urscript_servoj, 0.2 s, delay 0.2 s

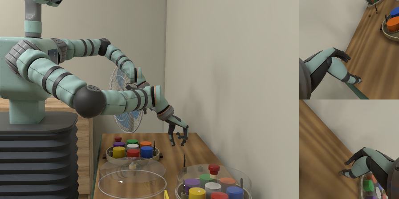R joints 53 50 -55 94 61 -77 77, 563 -201 952, -1 0 -100, 100 2 -1, 11, tips 12 23 105, 13 56 105, 5 36 62. L joints 80 67 -95 107 68 -39 58, 504 193 978, 0 -1 -100, -87 49 0, 60, tips 13 -3 105, 17 -76 106, 3 -76 105. Torso joints 333. Base. Camera 348 -1365 1330, 9 98 -18, 100 -9 2
servoj([0.9293, 0.8649, -0.9684, 1.6353, 1.0640, -1.3373, 1.3500]) # right
rq_move(221) # right
set_thumb([0.012, 0.023, 0.105]) # right
set_index([0.013, 0.056, 0.105]) # right
set_middle([0.005, 0.036, 0.062]) # right
servoj([1.4014, 1.1721, -1.6646, 1.8702, 1.1793, -0.6756, 1.0142]) # left
rq_move(65) # left
set_thumb([0.013, -0.003, 0.105]) # left
set_index([0.017, -0.076, 0.106]) # left
set_middle([0.003, -0.076, 0.105]) # left
set_torso([0.333])
set_base([0.000, 0.000, 0.0000])

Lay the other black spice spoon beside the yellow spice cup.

servoj([0.9159, 0.8835, -0.9565, 1.5231, 1.0752, -1.2095, 1.1917]) # right
servoj([1.4015, 1.1727, -1.6645, 1.8712, 1.1790, -0.6762, 1.0147]) # left
set_thumb([0.013, -0.004, 0.105]) # left
set_middle([0.003, -0.075, 0.105]) # left
